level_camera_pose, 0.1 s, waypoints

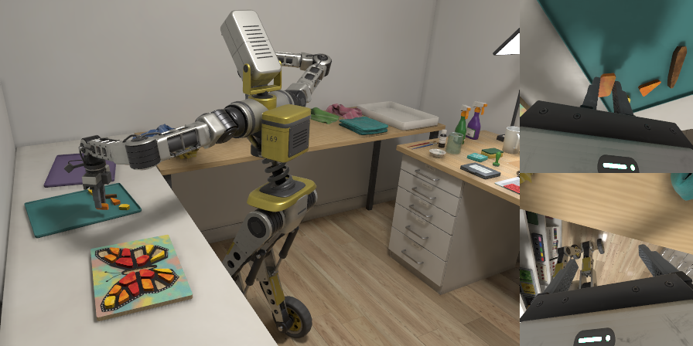R -10 493 1988, 0 100 0, 60 0 80, 110. L -542 692 1343, -1 100 0, 9 0 100, 24. Base. Camera 750, 1 39 92, 100 -1 0
R498623747500600500560500580110 L364673586499600500509500600024 B500500500

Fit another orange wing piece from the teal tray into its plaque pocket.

L375670572499600500534500594020
